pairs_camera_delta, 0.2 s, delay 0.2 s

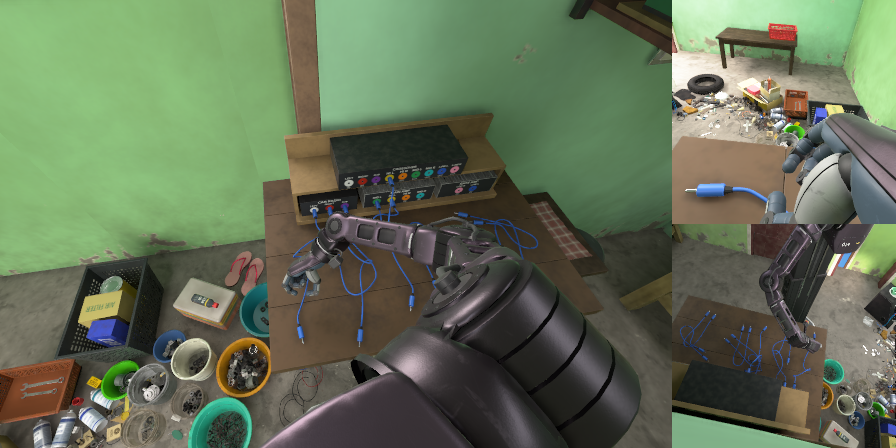R -81 173 723, 0 94 34, -99 -4 11, 10, tips 14 23 91, 15 56 92, 6 37 63, -8 34 56, -18 32 50. Base. Head -41 54. Camera 744, 0 -59 -81

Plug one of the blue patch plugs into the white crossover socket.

position x=-18 y=+37 z=+2 rotation rx=+0.2 ry=-15.5 rz=-15.6 grip=+1 thumb thumb_x=+0 thumb_y=-1 thumb_z=+0 index index_x=+0 index_y=+0 index_z=+0 middle middle_x=+0 middle_y=+0 middle_z=+0 ring ring_x=+0 ring_y=+0 ring_z=+1 little little_x=+0 little_y=+0 little_z=+0 | base forward=+0 left=+0 turn_left=+0.0 | head pan=+0.1 tilt=+0.0
